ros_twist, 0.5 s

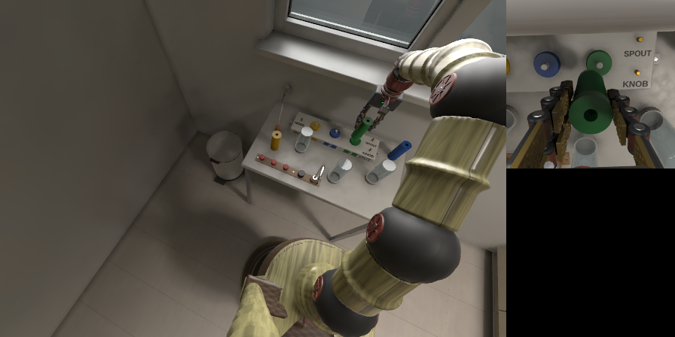R 696 -68 899, -1 0 -100, -12 -99 0, 40. Base. Camera 38 209 1612, 41 13 -90, 31 -95 0

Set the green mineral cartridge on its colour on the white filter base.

twist: {linear: {x: 0.023, y: -0.026, z: -0.010}, angular: {x: 0.00, y: 0.00, z: 0.00}}
gripper: {position: 0.035}
cmd_vel: {linear: {x: 0.000, y: 0.000}, angular: {z: 0.000}}
